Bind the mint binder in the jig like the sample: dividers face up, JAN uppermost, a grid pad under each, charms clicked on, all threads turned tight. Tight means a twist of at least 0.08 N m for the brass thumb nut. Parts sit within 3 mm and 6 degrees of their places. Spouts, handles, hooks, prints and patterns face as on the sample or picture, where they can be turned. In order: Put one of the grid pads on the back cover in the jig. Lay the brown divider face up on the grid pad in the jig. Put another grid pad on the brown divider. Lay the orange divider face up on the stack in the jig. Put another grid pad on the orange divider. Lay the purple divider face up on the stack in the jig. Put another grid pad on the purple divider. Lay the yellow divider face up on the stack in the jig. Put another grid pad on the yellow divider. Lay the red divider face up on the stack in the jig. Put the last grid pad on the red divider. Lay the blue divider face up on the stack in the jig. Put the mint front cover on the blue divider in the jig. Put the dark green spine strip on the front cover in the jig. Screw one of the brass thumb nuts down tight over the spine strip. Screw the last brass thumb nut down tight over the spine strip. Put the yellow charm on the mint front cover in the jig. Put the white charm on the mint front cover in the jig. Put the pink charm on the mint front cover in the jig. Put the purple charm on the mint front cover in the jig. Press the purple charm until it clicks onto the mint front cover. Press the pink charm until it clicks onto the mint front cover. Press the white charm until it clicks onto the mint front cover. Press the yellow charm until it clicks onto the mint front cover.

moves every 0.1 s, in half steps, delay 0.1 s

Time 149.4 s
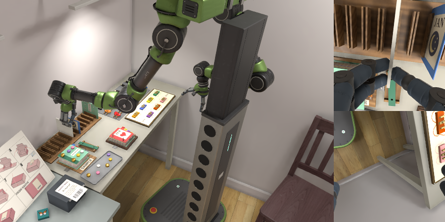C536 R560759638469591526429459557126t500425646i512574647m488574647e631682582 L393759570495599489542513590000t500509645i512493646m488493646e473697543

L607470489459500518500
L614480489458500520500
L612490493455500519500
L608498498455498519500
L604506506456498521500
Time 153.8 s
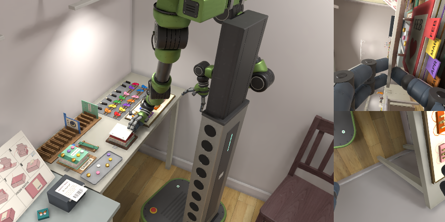C536 R560759638468591525429459557126t500425646i512574647m488574647e631682582 L472775584457499410496600501000t500509645i512493647m488493646e507699571

L501498497503500498500
L499498498
hold
hold
hold
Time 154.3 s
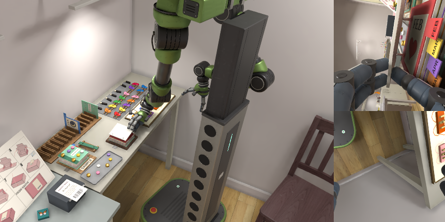C536 R560759638468591525429459557126t500425646i512574647m488574647e631682582 L472774584457503410498600504000t500509645i512493647m488493646e507701567

L501500497507500495500t500496499i500503499m500504499
L501500497514500493500t500501500i500501500m500501500
L499498496525500487500t500502500i500498500m500498500
L498496494534502482500t500503500i500497500m500497500
L497496492541502479500t500503500i500496500m500496500
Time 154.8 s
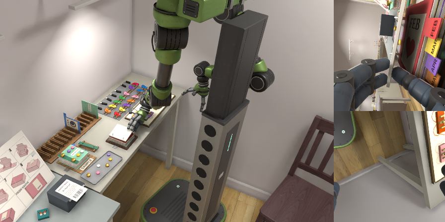C536 R560759638468591525429459557126t500425646i512574647m488574647e631682582 L472775583457513411503599513003t500512645i512492647m488491647e508703561

L496496491545502477500i500496500
L496496491545500477500
L495496493545500477500
L499496498545500477500
L502496506545502477500
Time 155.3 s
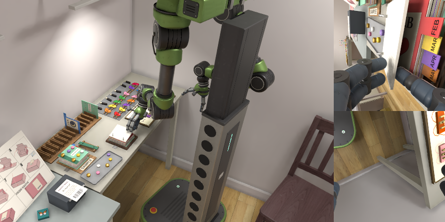C536 R560759638468591526429459557126t500425646i512574647m488574647e631682582 L472775582462547420519588543009t500514645i512488647m488488647e511706542

L506490513545502477500
L507480517546500478500
L493462515546500478500
L473446507545500481500
L431448499541500482500i500498500m500498500
